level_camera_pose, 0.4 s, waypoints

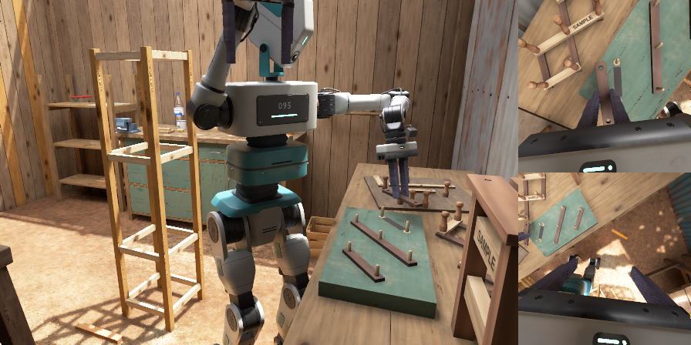R 1 -29 832, 0 100 0, -87 0 -50, 128. L 458 386 1105, 10 97 -23, -93 0 -37, 25. Base. Camera 515, 0 27 96, 100 1 0
R500493458500600500413500450128 L615597526510597477407500463025 B500500500

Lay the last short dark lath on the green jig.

L607602517508597475404500471000
